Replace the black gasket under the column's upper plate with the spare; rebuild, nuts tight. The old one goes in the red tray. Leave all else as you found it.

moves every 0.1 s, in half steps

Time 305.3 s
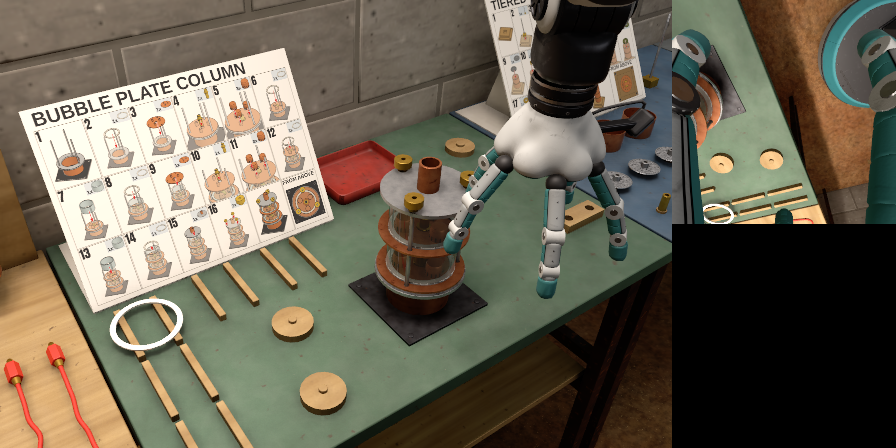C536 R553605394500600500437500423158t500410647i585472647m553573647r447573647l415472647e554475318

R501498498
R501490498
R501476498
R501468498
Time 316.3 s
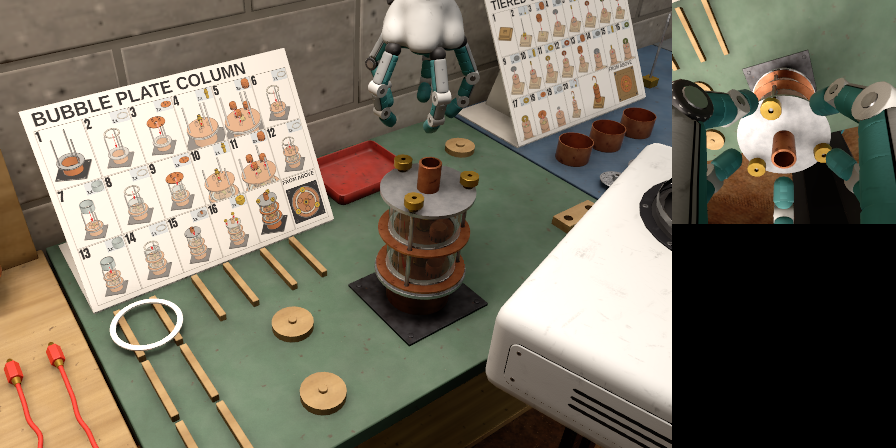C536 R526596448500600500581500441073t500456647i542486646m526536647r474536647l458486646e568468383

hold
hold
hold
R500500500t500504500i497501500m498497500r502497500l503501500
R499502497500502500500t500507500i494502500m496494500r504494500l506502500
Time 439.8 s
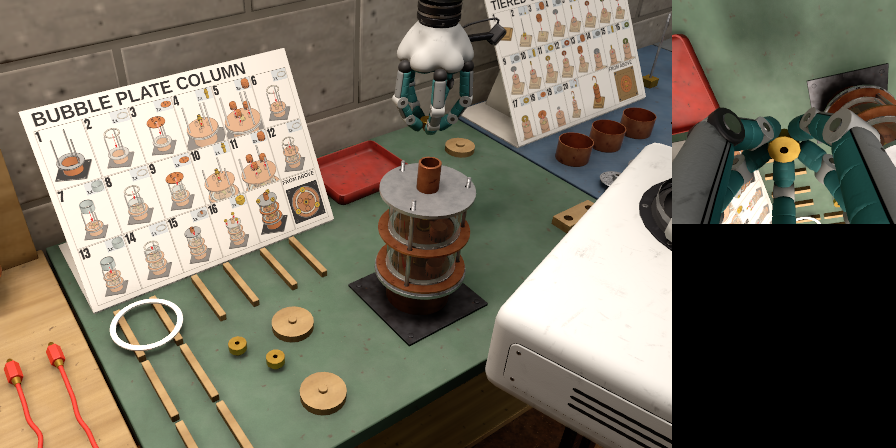C536 R535614475500600499443499418021t500482647i518495646m511515647r489515647l483494646e563479406

R522542595503540499500
R522544593503540499500
R520548592502540501500
R519558584502540501500
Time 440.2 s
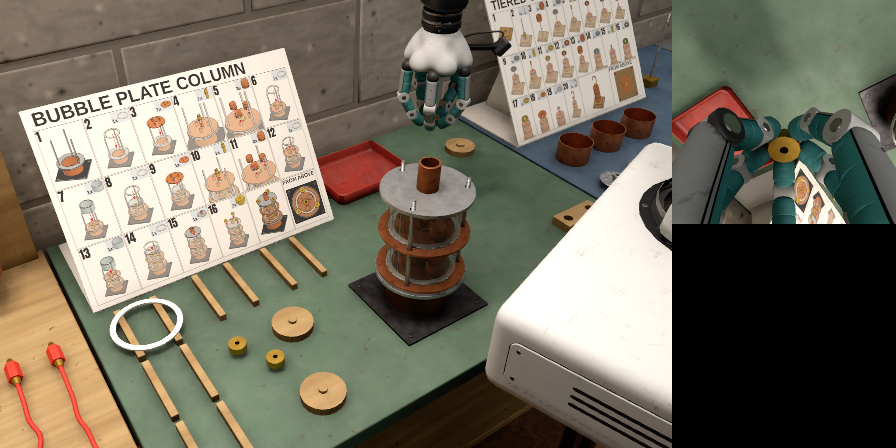C536 R539624496500600500421499439021t500482647i518495646m511515647r489515647l483494646e562491422

R517572572501540498500t500507496i491501496m493492495l508504496
R512586551501538498500
R507596533502532501500
R503602515502518501500
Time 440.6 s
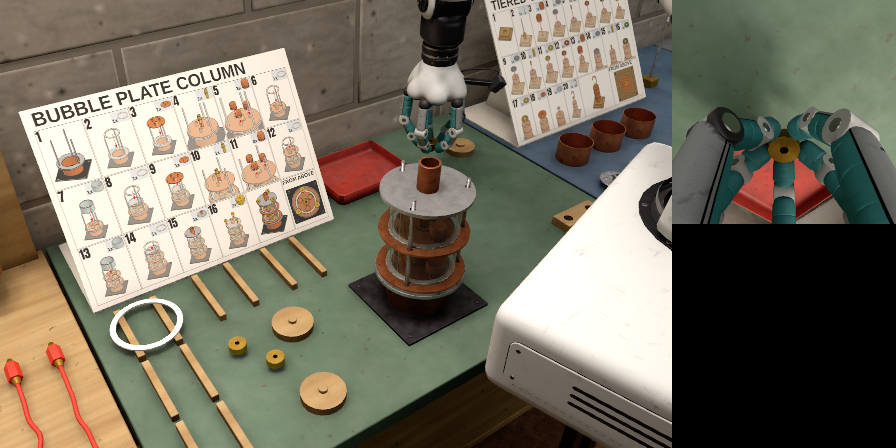C536 R542644507500600499408500462021t500482646i518494646m511515647r489515647l483495646e562508435

R501600503
R499584497
R500564496
R500540496
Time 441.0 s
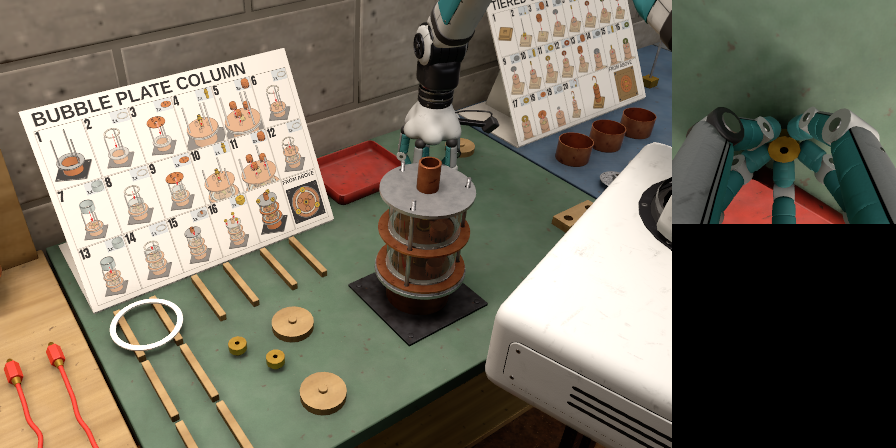C536 R542661507500600499407500462021t500482646i518494646m511515647r489515647l483495646e560522441

R499522497
R499510497i491503496
R501502498502500501500
R501498498
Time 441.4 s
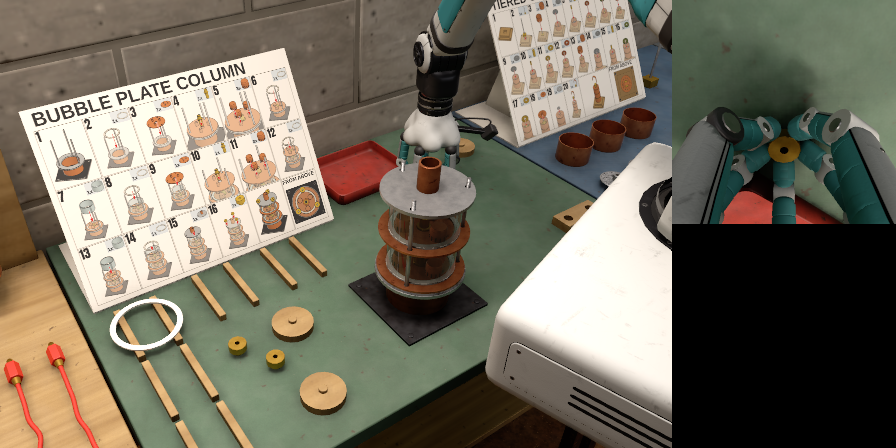C536 R541663507500600500407500462020t500482646i518494647m511515647r489515647l483495646e560524442

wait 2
Rt500503499i496501498m496496498r503496498l504502498
R501496498t500501500i499500500m500499500r500499500l501500500
Rt500499500i501500500m500501500r500501500l499500500
Rm500501500r500501500
Rt500499499i501500499m500501499r500501499l499500499
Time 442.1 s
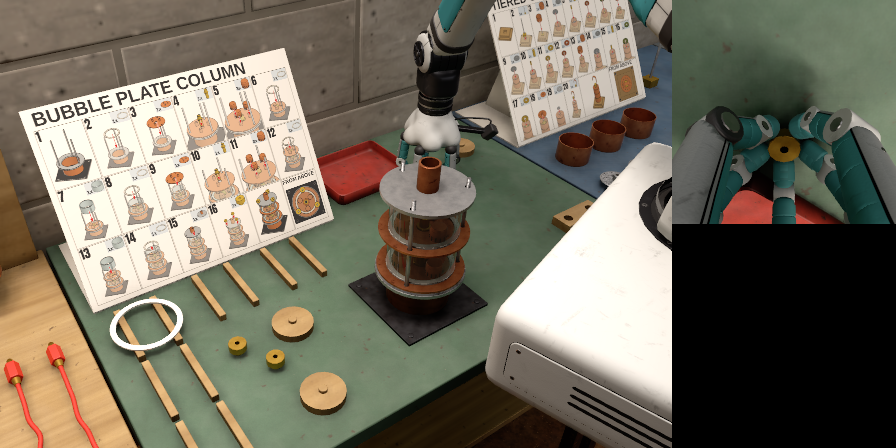C536 R541663507500600500407500462024t500480647i519494647m511516648r488516647l481494647e560524442

Rt500499499m501501499r499501499
Rt500495500i505498500m503504500r497504500l495498500
R499496497t500492500i508497500m505507500r495506500l492497500
R499482497t500491500i509497500m506507500r495507500l491497500
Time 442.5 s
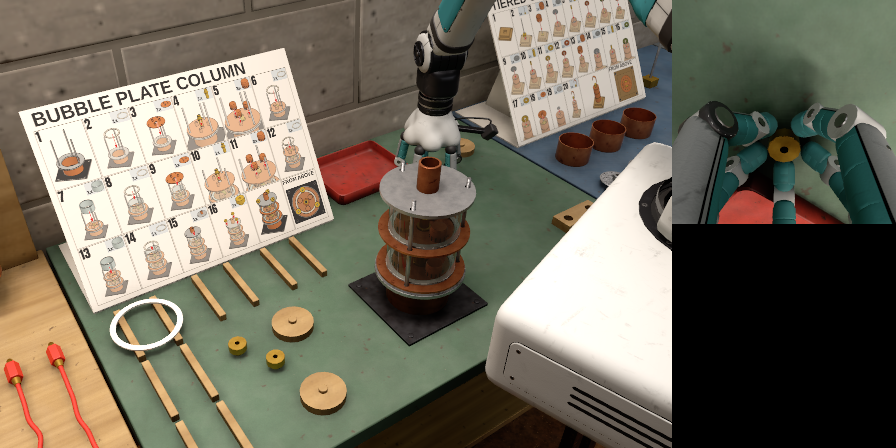C536 R541663507500600500407500462032t500476646i523493646m514520647r486520647l478493646e560524442

R501462498t500494500i506498500
R502434496m502503500
R500412496500504500500
R498400487500516500500
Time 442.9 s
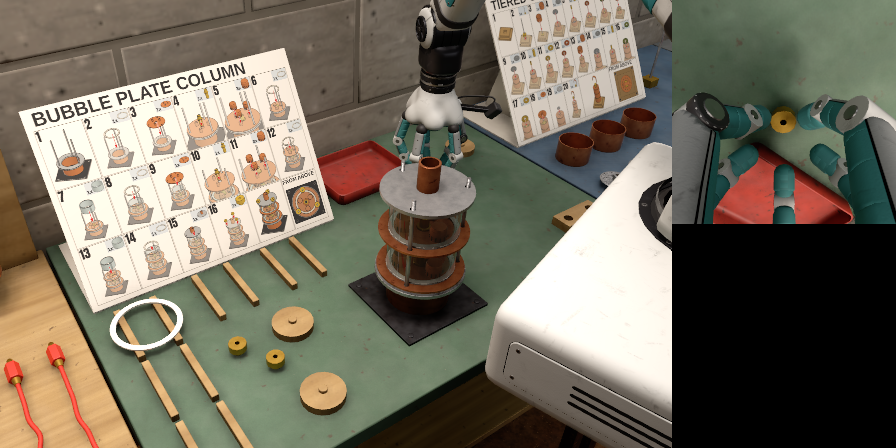C536 R541653507500600500407500463044t500470646i529491646m518524647r483524647l472491646e561514438

R498400474500528500500
R494406456498538499500
R490416441498542499500
R489428426500544500500
